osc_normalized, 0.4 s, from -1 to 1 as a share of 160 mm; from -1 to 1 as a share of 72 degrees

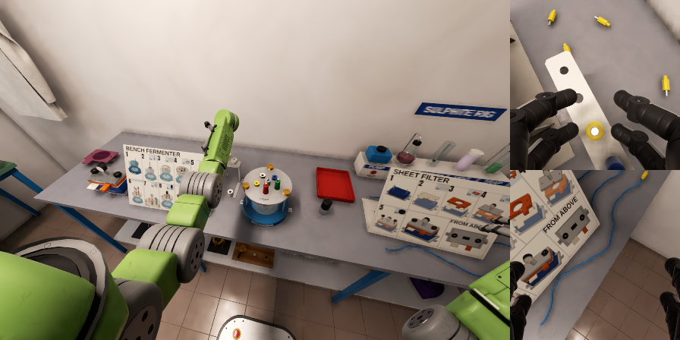R 425 -612 1119, 33 -47 -82, -82 -57 0, 126, tips 18 -74 147, 18 74 147, -18 74 147, -18 -74 147. L 755 373 1017, 27 49 -83, 87 -49 0, 33, tips 18 25 147, 18 -25 147, -18 -24 147, -18 24 147. Base. Camera 115 17 1571, 69 15 -71, 21 -98 0

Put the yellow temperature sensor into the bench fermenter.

[0.000, 0.000, 0.000, 0.000, 0.000, 0.000, -1.00, 0.000, 0.000, 0.000, 0.000, 0.000, 0.000, 0.000, 0.000, 0.000, 0.000, 0.000, 0.000, -0.003, -0.003, -0.155, 0.000, 0.000, 0.000, 0.46, 0.000, 0.000, 0.000, 0.000, 0.000, 0.000, 0.000, 0.000, 0.000, 0.000, 0.000, 0.000, 0.000, 0.000, 0.000]
